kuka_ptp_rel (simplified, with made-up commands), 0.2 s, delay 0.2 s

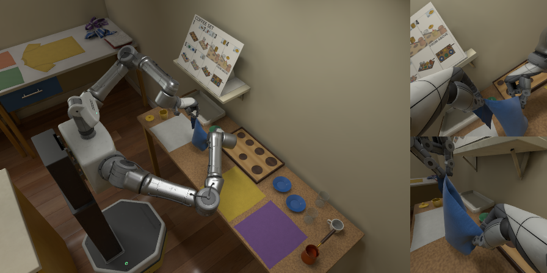R joints 52 67 -43 110 104 -54 19, 611 -182 115, -32 46 -83, 80 60 3, 0, tips 17 42 136, 18 56 136, 7 48 68, -11 47 60. L joints 114 35 -80 101 -114 80 -86, 584 -92 257, 22 -8 -97, -97 4 -22, 0, tips 18 -48 134, 17 -62 135, 7 -49 68, -11 -47 60. Torso joints 651. Base. Camera -70 -1057 1360, 40 54 -74, 79 -61 -1

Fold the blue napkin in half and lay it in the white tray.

R: PTP_REL {A1 -1.16, A2 3.20, A3 -0.61, A4 4.90, A5 -9.46, A6 2.48, A7 8.97}
L: PTP_REL {A1 -0.29, A2 -0.11, A3 -0.65, A4 0.90, A5 -1.46, A6 0.07, A7 0.94}
